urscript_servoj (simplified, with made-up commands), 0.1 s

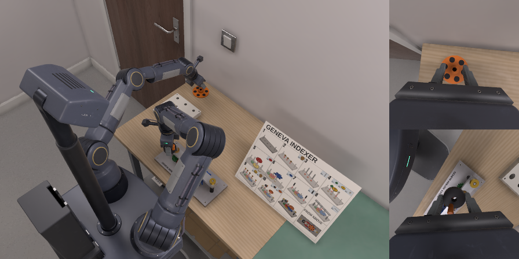R joints -26 44 29 102 -38 61 -55, 343 80 157, 0 0 -100, 75 66 0, 53. L joints 17 68 15 41 -36 41 1, 769 330 56, 50 0 -87, 1 -100 1, 42. Torso joints 518. Base. Camera -132 -559 1292, 43 44 -79, 72 -69 0
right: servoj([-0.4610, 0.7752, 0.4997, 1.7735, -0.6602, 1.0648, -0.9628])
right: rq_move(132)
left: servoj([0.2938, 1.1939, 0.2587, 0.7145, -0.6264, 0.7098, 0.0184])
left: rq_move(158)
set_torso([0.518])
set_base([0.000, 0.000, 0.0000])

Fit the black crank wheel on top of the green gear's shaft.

right: servoj([-0.4608, 0.7841, 0.4922, 1.7821, -0.6682, 1.0463, -0.9545])
right: rq_move(155)
